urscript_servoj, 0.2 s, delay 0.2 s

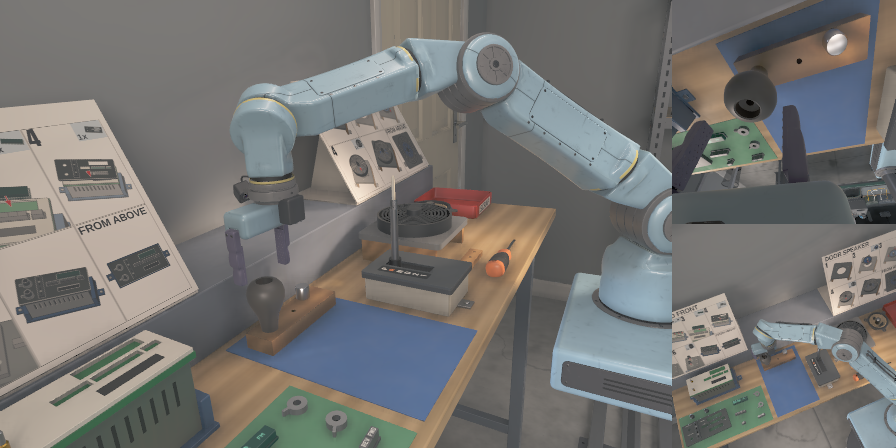R joints -33 48 22 58 -43 91 -149, 532 438 126, 0 0 -100, -10 -99 0, 72. Torso joints 501. Base. Camera 119 919 379, 52 -80 -31, -85 -52 -7
servoj([-0.5773, 0.8319, 0.3773, 1.0204, -0.7528, 1.5882, -2.6028])
rq_move(0)
set_torso([0.501])
set_base([0.000, 0.000, 0.0000])

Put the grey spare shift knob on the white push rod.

servoj([-0.5752, 0.8444, 0.3794, 1.0366, -0.7454, 1.5524, -2.5835])
